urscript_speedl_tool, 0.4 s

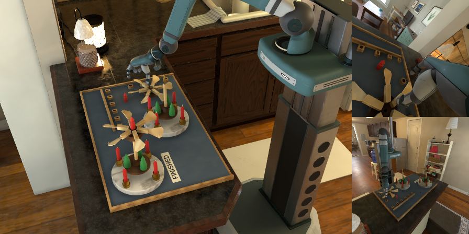R -180 1020 1467, -14 99 5, -93 -15 33, 49, tips 15 3 125, 15 90 125, 6 44 75. Base. Camera 2008, -1 65 76, 100 1 0

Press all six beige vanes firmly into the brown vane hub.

speedl(in_tool([0.001, 0.000, 0.031, 0.00, 0.00, 0.00]), a=5)
rq_move(125)
set_thumb([0.000, 0.000, 0.000])
set_index([0.000, 0.000, 0.000])
set_middle([0.000, 0.000, 0.000])
set_base([0.000, 0.000, 0.000])
